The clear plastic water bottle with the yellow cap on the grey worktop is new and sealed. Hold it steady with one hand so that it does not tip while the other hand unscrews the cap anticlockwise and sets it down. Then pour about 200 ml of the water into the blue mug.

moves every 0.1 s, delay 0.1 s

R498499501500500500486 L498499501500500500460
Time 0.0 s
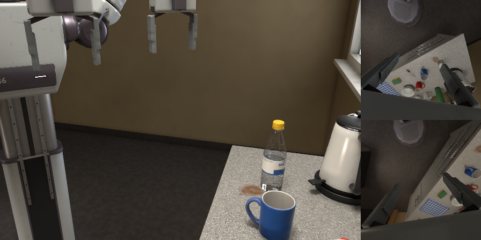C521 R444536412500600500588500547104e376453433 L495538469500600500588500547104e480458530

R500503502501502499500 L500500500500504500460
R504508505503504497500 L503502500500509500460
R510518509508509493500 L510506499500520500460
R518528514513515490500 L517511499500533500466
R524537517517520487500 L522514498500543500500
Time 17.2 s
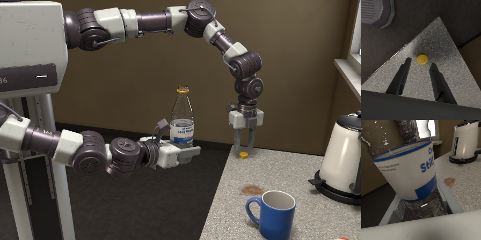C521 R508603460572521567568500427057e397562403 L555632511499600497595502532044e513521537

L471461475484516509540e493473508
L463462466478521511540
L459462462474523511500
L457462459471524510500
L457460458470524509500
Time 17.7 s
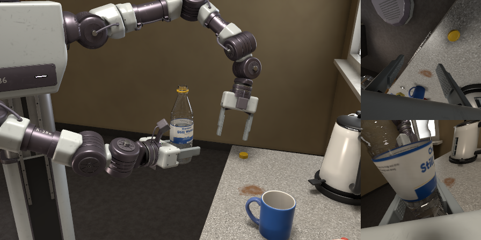C521 R508603460572521567568500427057e397562403 L539613496478592468597523497083e508508543

L457460457468522507500
L457459458466520505500
L458458459465518503500
L458459459465517502500
L460467459470513501500
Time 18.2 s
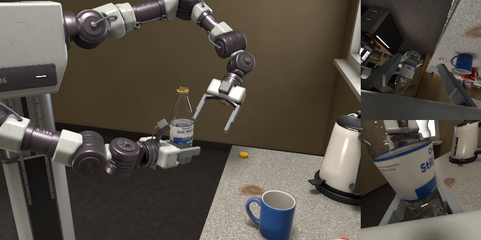C521 R508603460572521567568500427057e397562403 L519593475453561436586515451092e504508552

L462478459477509501500
L466491460487504500500
L467502460494502500496
L471506465
L476506472500500500462
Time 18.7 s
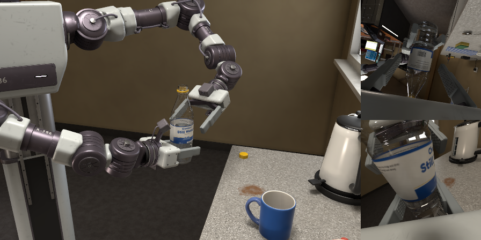C521 R508603460572521567568500427057e397562403 L503586456444541428579500439092e505517553

L483504481500499500500
L489502489
hold
L497500499
hold
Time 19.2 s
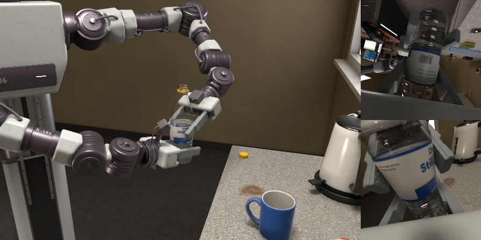C521 R508603460572521567568500427057e397562403 L495589446444541427579500439058e507523550

hold
hold
hold
hold
R498498501500500500518
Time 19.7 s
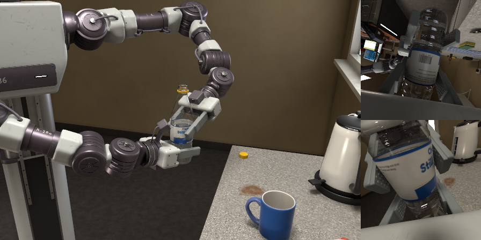C521 R508603460572521567568500427056e397562403 L495589446444541427579500439057e507523550

hold
hold
hold
hold
hold
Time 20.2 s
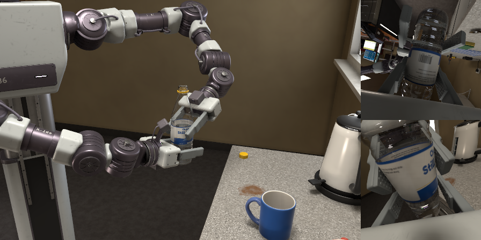C521 R508603460571521567568501427074e397562403 L495589446445541427580500439057e507523549

R495498498499500500514
R490498493
R481497484
R470495474
R463493468 L499498500500499499500
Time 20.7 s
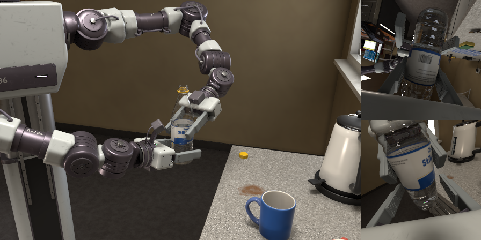C521 R503602456572521567568500427088e394561399 L496589446445541427580500439057e507523549

R461493465 L502499499499498498500
R466495471 L507500499498495497500
R476496480 L513502498497491495500
R486498490 L519503497496487493500
L525504496495484491500
